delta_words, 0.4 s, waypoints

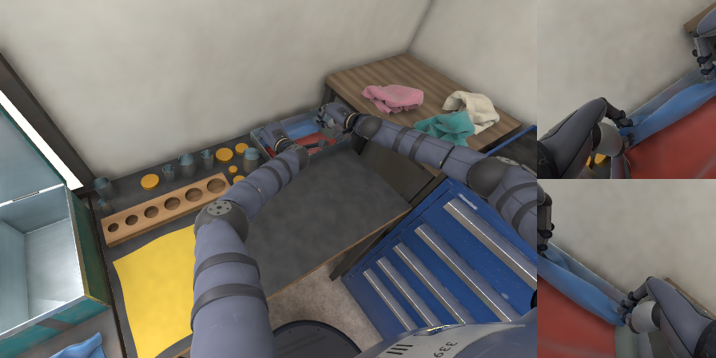R 238 610 727, -24 88 41, -44 -48 76, 0, tips 12 43 123, 23 50 126, 6 57 123, -10 43 56, -22 41 51. L 64 615 632, -11 87 49, 36 49 -79, 0, tips 16 -40 123, 25 -51 125, 6 -55 123, -10 -43 56, -22 -42 51. Base. Camera 665, 6 80 60, 100 -8 0

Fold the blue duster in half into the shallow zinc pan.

R right 6 down 7 near 12 tipnear 1 tipright 1t505517493i497488495m500495498r500500500l500500500 L right 6 down 6 near 10 tipnear 2t501490496i497507497m500502499r500500500l501501501 B500500500
